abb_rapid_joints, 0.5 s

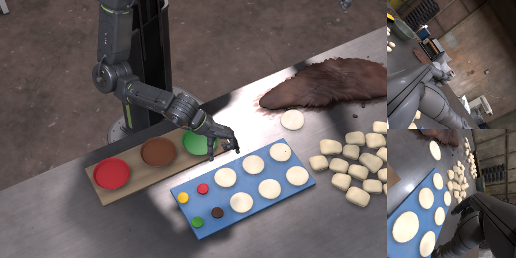R joints 3 23 5 107 42 -67 -68, 514 -285 135, 44 -25 -86, 50 87 1, 47, tips 13 -3 105, 13 78 106, 5 37 62, -8 34 56, -18 33 50. L joints 9 28 5 124 70 -44 73, 514 166 424, 25 -96 10, -96 -24 10, 81, tips 13 10 103, 18 -89 104, 3 -89 105, -11 -90 102, -24 -88 86. Torso joints 837. Camera 1119 -1091 1693, -38 43 -82, 75 66 -1
T_ROB_R: MoveAbsJ [2.8,22.7,4.8,107.3,42.4,-67.3,-68.3], vmax, fine, tool0;
T_ROB_R: g_MoveTo 47.4;
T_ROB_R: Set_thumb [12.9,-2.7,104.7];
T_ROB_R: Set_index [12.8,77.5,106.1];
T_ROB_R: Set_middle [5.1,37.0,62.4];
T_ROB_R: Set_ring [-8.4,33.6,55.6];
T_ROB_R: Set_little [-18.3,32.7,50.0];
T_ROB_L: MoveAbsJ [8.9,28.3,4.6,124.1,70.2,-44.2,72.9], vmax, fine, tool0;
T_ROB_L: g_MoveTo 80.6;
T_ROB_L: Set_thumb [12.6,10.3,103.3];
T_ROB_L: Set_index [17.8,-89.0,104.3];
T_ROB_L: Set_middle [3.3,-89.5,105.3];
T_ROB_L: Set_ring [-10.6,-90.1,102.1];
T_ROB_L: Set_little [-23.6,-87.9,85.8];
Set_torso [836.6];

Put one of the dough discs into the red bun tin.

T_ROB_R: MoveAbsJ [1.5,21.6,3.8,102.8,41.9,-61.8,-71.4], vmax, fine, tool0;
T_ROB_R: g_MoveTo 17.8;
T_ROB_R: Set_thumb [12.9,18.3,104.6];
T_ROB_R: Set_index [12.8,58.3,105.3];
T_ROB_R: Set_middle [5.1,37.0,62.3];
T_ROB_R: Set_ring [-8.5,33.6,55.5];
T_ROB_R: Set_little [-18.2,32.7,49.8];
